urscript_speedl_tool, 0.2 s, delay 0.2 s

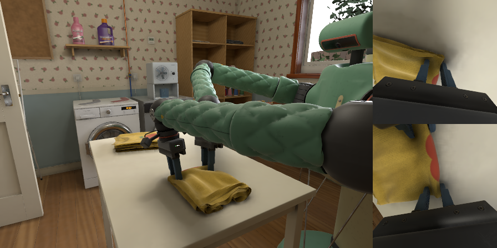R 69 325 684, -2 98 -21, -46 17 87, 27. L -39 325 629, 16 98 -12, -46 18 87, 28. Camera 343, 0 24 97, 100 2 0

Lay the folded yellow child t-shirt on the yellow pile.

speedl(in_tool([0.002, 0.001, 0.000, -0.01, 0.04, -0.01]), a=5) # right
rq_move(206) # right
speedl(in_tool([-0.002, -0.004, 0.002, 0.02, 0.00, 0.00]), a=5) # left
rq_move(201) # left
